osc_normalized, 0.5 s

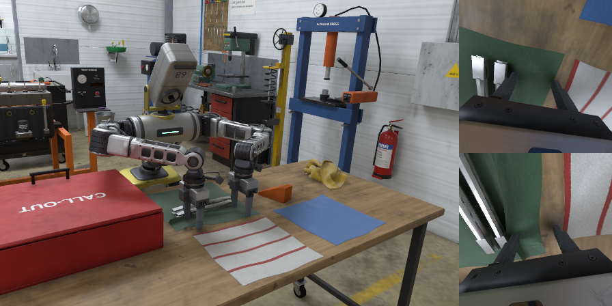R 519 -120 19, 0 0 -100, 100 0 0, 69. L 520 71 18, 0 0 -100, 100 0 0, 69. Base. Camera 1460 -672 573, -78 56 -28, 57 82 5

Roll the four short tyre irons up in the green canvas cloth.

[-0.053, -0.023, -0.020, 0.000, 0.000, 0.000, 0.67, 0.000, 0.000, 0.000, 0.000, 0.000, 0.000, -0.25, 0.000, 0.000, 0.000]
